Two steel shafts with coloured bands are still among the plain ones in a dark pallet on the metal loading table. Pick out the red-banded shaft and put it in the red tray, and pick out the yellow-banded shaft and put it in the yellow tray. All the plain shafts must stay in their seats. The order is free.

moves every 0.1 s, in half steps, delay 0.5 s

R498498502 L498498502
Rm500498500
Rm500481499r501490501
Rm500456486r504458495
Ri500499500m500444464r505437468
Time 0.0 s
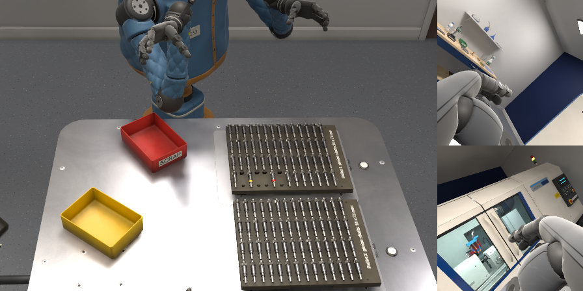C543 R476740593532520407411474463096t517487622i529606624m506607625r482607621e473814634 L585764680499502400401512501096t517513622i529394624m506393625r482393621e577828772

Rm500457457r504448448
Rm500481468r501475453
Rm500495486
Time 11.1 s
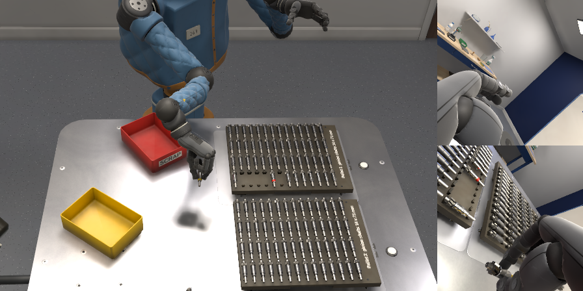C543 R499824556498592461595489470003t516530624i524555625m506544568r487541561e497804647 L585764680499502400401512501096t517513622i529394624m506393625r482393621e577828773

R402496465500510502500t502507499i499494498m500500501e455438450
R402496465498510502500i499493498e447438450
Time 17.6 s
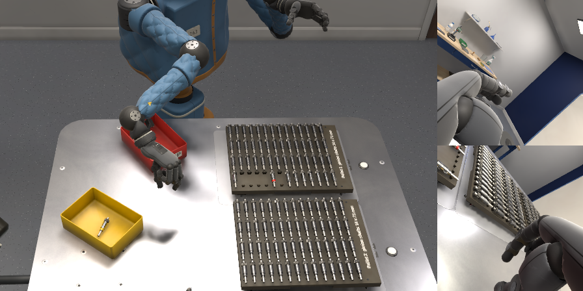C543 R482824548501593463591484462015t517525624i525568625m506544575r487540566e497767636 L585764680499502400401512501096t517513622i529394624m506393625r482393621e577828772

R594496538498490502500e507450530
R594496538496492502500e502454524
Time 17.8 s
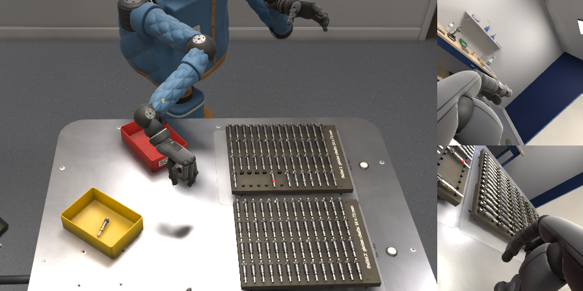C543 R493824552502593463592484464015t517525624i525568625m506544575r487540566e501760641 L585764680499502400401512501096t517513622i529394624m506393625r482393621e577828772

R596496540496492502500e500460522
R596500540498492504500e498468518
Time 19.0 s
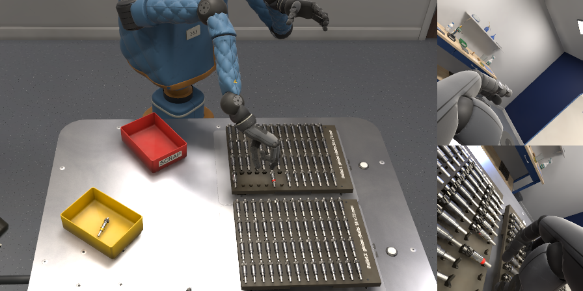C543 R553828574502591458598490482015t517525624i525568625m506544575r487540566e506743655 L585764680499502400401512501096t517513622i529394624m506393625r482393621e577828772

hold
hold
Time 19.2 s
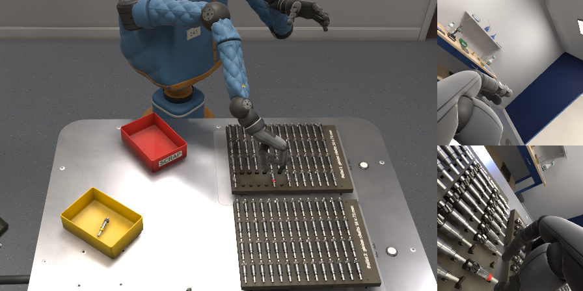C543 R559834574502591458598490483015t517525624i525568625m506544575r487540566e508750654 L586764680499502400401512501096t517513622i529394624m506393625r482393621e577828772

R496504504
R497512506
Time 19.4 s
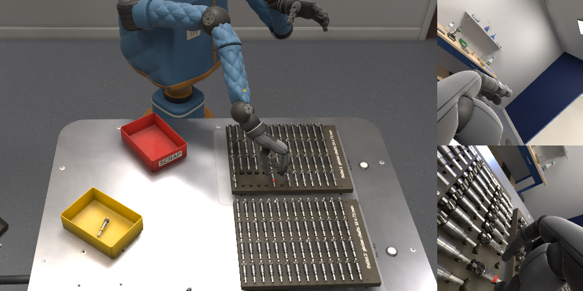C543 R559835574503591458598489483015t517525624i525568625m506544575r487540566e508750654 L585764680499502400401512501096t517513622i529394624m506393625r482393621e577828772

R497516506500502498500
R497516506
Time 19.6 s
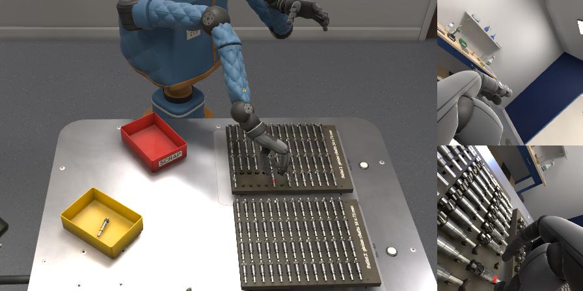C543 R559835574502591458598490483015t517525624i525568625m506544575r487540566e508750654 L585764680499502400401512501096t517513622i529394624m506393625r482393621e577828772

R498514504
R498510502
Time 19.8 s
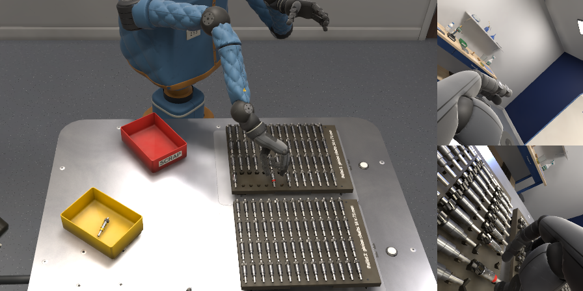C543 R559835574502591458598490483015t517525624i525568625m506544575r487540566e508751654 L585764680499502400401512501096t517513622i529394624m506393625r482393621e577828772

R498508502
R498506502
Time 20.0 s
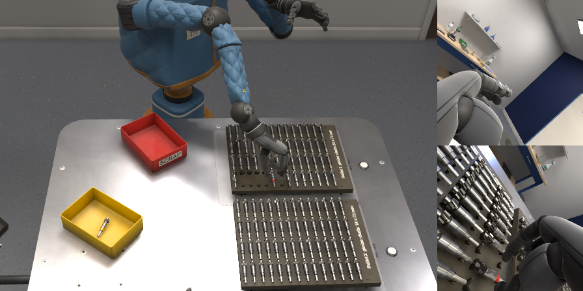C543 R559837574502591458598489483015t517525624i525568625m506544575r487540566e509752654 L585764680499502400401512501096t517513622i529394624m506393625r482393621e577828772

hold
hold
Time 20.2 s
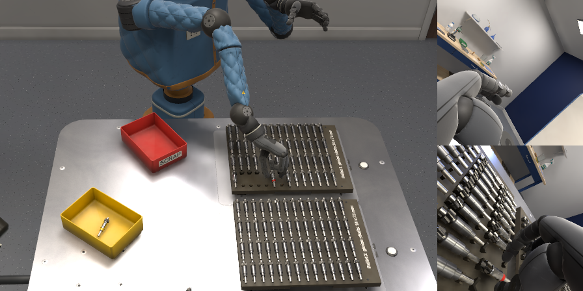C543 R558839575503591458598489482015t517525624i525568625m506544575r487540566e509753654 L585764680499502400401512501096t517513622i529394624m506393625r482393621e577828772

hold
R496498502
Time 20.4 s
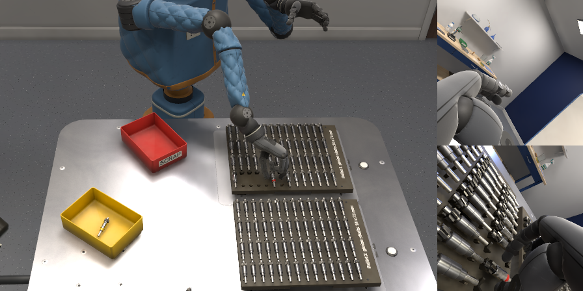C543 R559840575503591458598489482015t517525624i525568625m506544575r487540566e509754654 L585764680499502400401512501096t517513622i529394624m506393625r482393621e577828772

Rt500505500i500495500
hold
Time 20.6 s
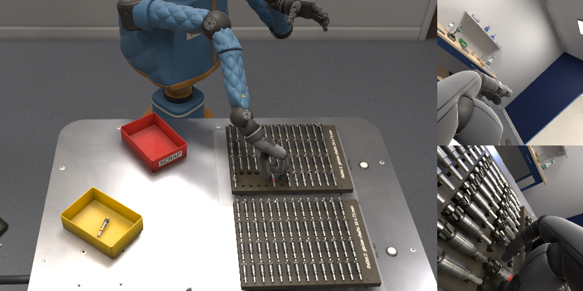C543 R559841575503591458598489482015t517525624i525568625m506544575r487540566e509754654 L585764680499502400401512501096t517513622i529394624m506393625r482393621e577828772

Rt500505500i499495500
Rt500504500i500495500
Rt500504500i500495500
Rt500504500i500495500
Rt500505500i500495500
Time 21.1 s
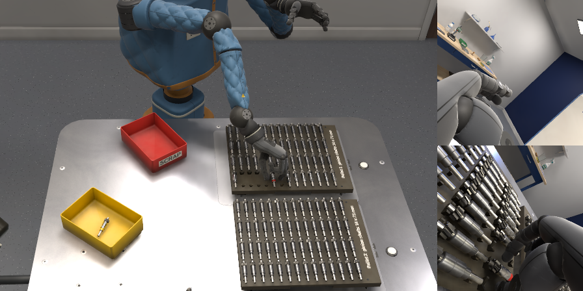C543 R559841575503591458598489482014t517526624i525568625m506544575r487540566e509754654 L585764680499502400401512501096t517513622i529394624m506393625r482393621e577828772

Rt500499500
Rt501504498i500496498
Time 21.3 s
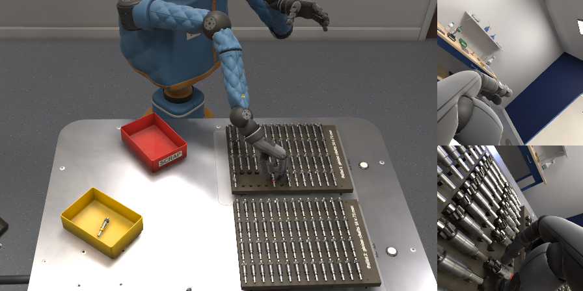C543 R559841575503591458598489482008t517529624i525564625m506544575r487540566e509754654 L585764680499502400401512501096t517513622i529394624m506393625r482393621e577828772

Rt501506498i500494497m500500497r500500497
Rt501508498i500494498
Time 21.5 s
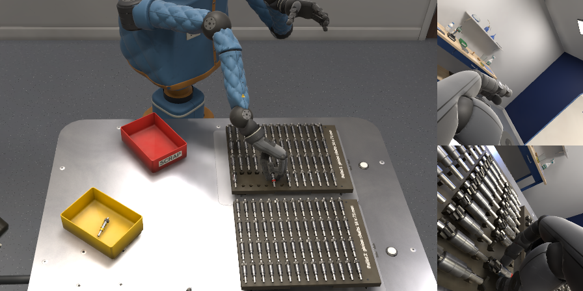C543 R559841575503591458598489482005t517531624i525561625m506544575r487540566e509754654 L585764680499502400401512501096t517513622i529394624m506393625r482393621e577828772

Rm500500497r500500497
Rm500500497r500500497
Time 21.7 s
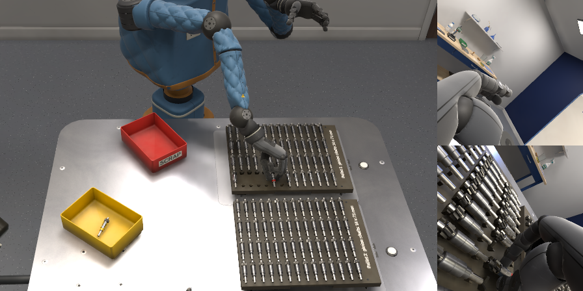C543 R559841575503591458598489482003t517532624i525559625m506544575r487540566e509754654 L585764680499502400401512501096t517513622i529394624m506393625r482393621e577828772

Rm500500497r500500497
hold
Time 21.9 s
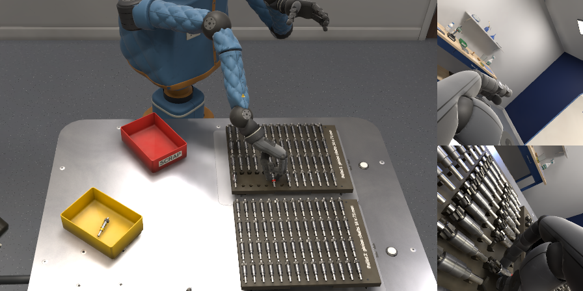C543 R559841575503591458598489482003t517532624i524558625m506544575r487540566e509754654 L585764680499502400401512501096t517513622i529394624m506393625r482393621e577828772

Ri499493498m500500497r500501498
hold
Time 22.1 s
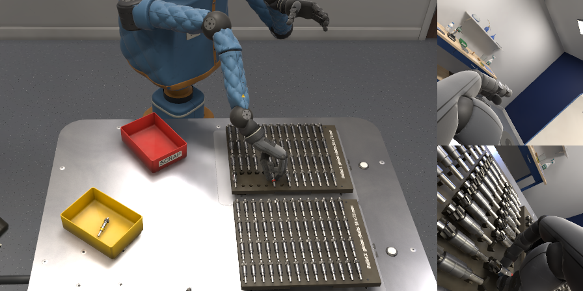C543 R559841575503591458598489482002t517533623i524558625m506544572r487540564e509755654 L586764680499502400401512501096t517513622i529394624m506393625r482393621e577828772

R496498500
hold
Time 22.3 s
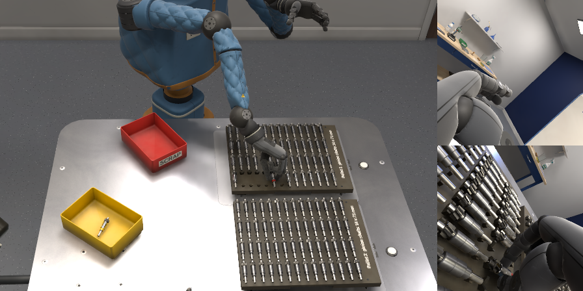C543 R559841575503591458598489482001t516533623i524558625m506544571r487540563e509754654 L585764680499502400401512501096t517513622i529394624m506393625r482393621e577828772

hold
hold
R496482502
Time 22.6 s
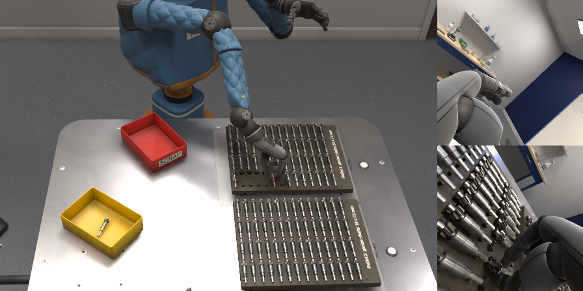C543 R559841575503591458598489482001t516533623i524558625m506544568r487540561e509754654 L585764680499502400401512501096t517513622i529394624m506393625r482393621e577828772

R494462503
R481440508
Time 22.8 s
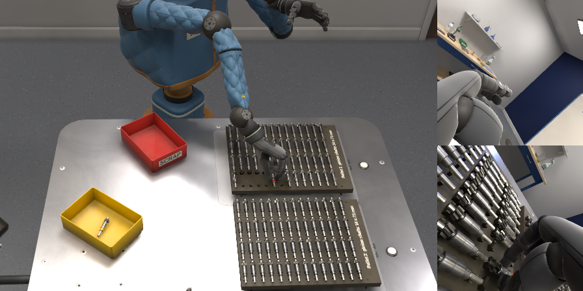C543 R559841575503591458598489482001t516533623i524558625m506544567r487541560e509754654 L585764680499502400401512501096t517513622i529394624m506393625r482393621e577828772

R461428516e487434515
R434436524
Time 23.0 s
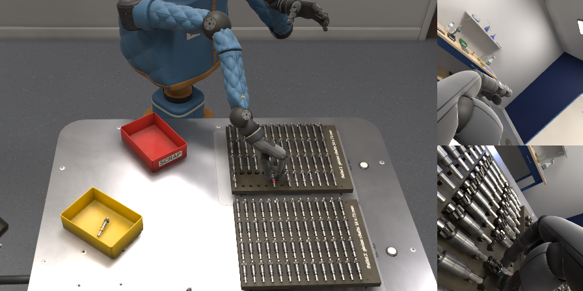C543 R558841575503591458598489482001t516533623i524558625m506544567r487541560e509755654 L586764680499502400401512501096t517513622i529394624m506393625r482393621e577828772

R412456532e486440521
R401476535502500502500e481446516
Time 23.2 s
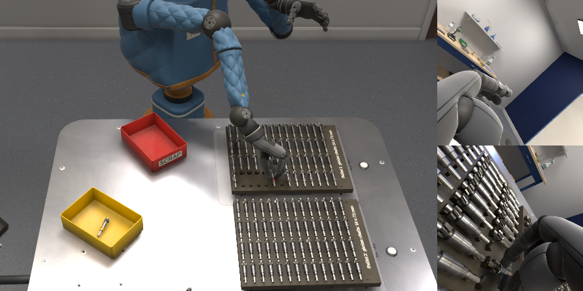C543 R558838575503591458598489482001t516533623i524558625m506544567r487541560e509752655 L586764680499502400401512501096t517513622i529394624m506393625r482393621e577828772

R399486537e478454506
R397494537e476460498
